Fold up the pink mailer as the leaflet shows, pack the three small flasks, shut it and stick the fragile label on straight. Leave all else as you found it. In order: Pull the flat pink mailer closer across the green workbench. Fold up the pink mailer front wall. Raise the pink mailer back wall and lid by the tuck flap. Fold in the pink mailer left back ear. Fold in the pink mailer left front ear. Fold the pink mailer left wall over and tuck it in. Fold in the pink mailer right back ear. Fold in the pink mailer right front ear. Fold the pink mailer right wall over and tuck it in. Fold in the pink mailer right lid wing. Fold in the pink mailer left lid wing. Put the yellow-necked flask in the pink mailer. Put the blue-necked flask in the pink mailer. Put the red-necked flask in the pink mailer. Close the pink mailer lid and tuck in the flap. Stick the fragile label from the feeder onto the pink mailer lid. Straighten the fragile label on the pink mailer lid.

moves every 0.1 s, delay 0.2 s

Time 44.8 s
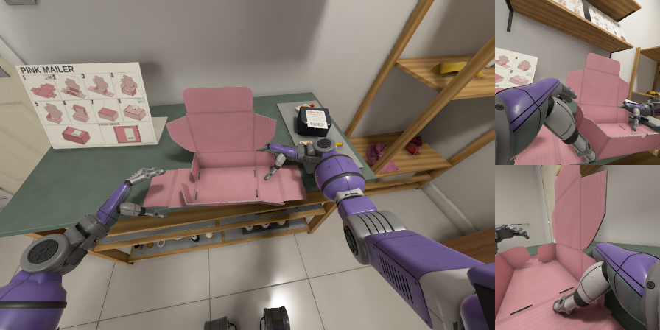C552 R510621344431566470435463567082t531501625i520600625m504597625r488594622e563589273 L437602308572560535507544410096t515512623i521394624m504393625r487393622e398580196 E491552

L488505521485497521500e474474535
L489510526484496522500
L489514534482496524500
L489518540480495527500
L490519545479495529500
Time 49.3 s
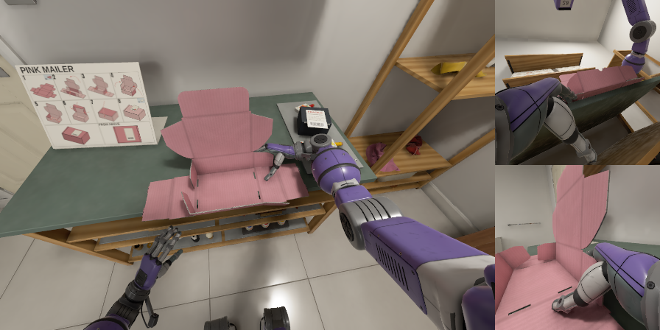C552 R510622343435566462428463559082t533501625i521600625m504597625r488594622e561585279 L442647285551530581484595475096t515512623i521394624m504394625r487393622e422597204 E491552

L500500501
hold
L500501501
L500501501
hold
L500500501
hold
Le503501499
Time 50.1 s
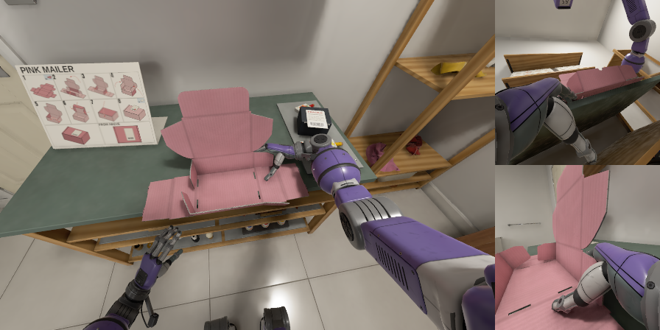C552 R510622343435566462428463559082t533501625i521600625m504597625r488594622e561585279 L442647286551530581484595474096t515512623i521394624m504394625r487393622e422597204 E491552

Le507503498
Le510503498
L498500498496495503500
L494499494488486508500
L492499490482478512500
L491498489480475514500
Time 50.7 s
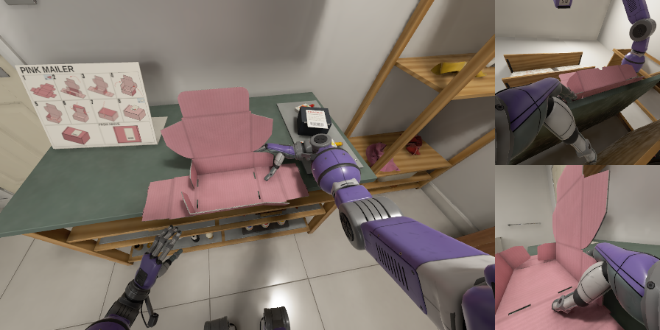C552 R510622343435566462428463559082t533501625i521600625m504597625r488594622e561585279 L441648285546535582482594470096t515512623i521394624m504394625r487393622e425596195 E491552

L490498490479474514500
L489498491479473514500
L489498491479473515500
L490499491479474515500
L490499491477475514500
